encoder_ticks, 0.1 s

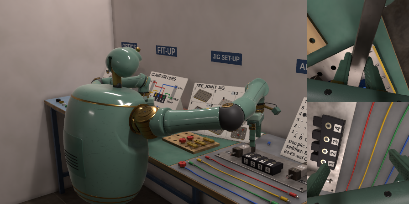R joints 127 69 -108 96 -121 119 -131, 480 -424 172, 0 -1 -100, -89 -45 0, 110. L joints 102 59 -81 130 138 -120 -21, 388 234 129, -1 -1 -100, -74 68 0, 25. Torso joints 271. Base. Camera -697 -1320 707, 58 78 -25, 80 -60 -4
3495,2834,822,3143,676,3403,558,110,3203,2722,1126,3524,3619,684,1813,25,271,0,0,2048

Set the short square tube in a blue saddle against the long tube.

3495,2835,821,3143,676,3403,558,110,3149,2774,1187,3433,3626,621,1494,1,271,0,0,2048
